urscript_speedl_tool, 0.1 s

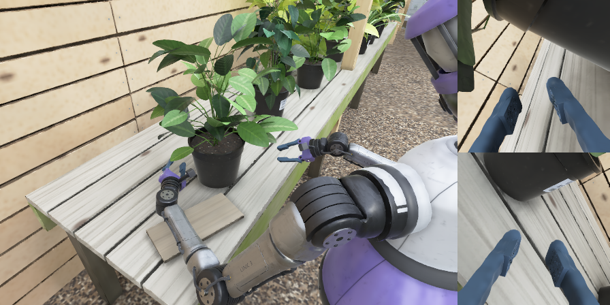R 209 603 860, -83 44 35, 5 -56 82, 30. L -194 617 814, 0 1 100, 74 67 -1, 30. Camera 720, 0 57 82, 100 0 0

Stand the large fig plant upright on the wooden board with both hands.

speedl(in_tool([-0.010, 0.049, 0.077, -0.16, 0.18, -0.63]), a=5) # right
rq_move(179) # right
speedl(in_tool([0.019, -0.010, 0.017, -0.17, 0.42, 0.45]), a=5) # left
rq_move(178) # left
